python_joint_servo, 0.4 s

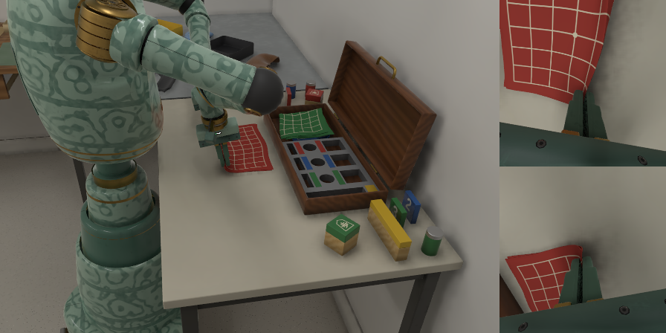R joints 77 25 -120 121 -161 88 2, 304 -95 829, 18 -2 -98, -98 10 -18, 3. L joints 72 35 -113 122 -164 86 -20, 326 123 828, 19 -2 -98, -98 10 -20, 3. Torso joints 379. Base. Camera 92 -1146 1537, 22 80 -56, 97 -25 1
right.servo_j([1.340, 0.429, -2.096, 2.116, -2.817, 1.532, 0.027])
right.gripper.move(0.003)
left.servo_j([1.249, 0.602, -1.977, 2.121, -2.868, 1.497, -0.346])
left.gripper.move(0.003)
torso.move(0.379)
base.move(0.000, 0.000, 0.000)

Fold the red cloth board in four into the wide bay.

right.servo_j([1.326, 0.420, -2.106, 2.116, -2.842, 1.539, 0.046])
right.gripper.move(0.006)
left.servo_j([1.296, 0.580, -2.055, 2.128, -2.862, 1.450, -0.268])
left.gripper.move(0.006)
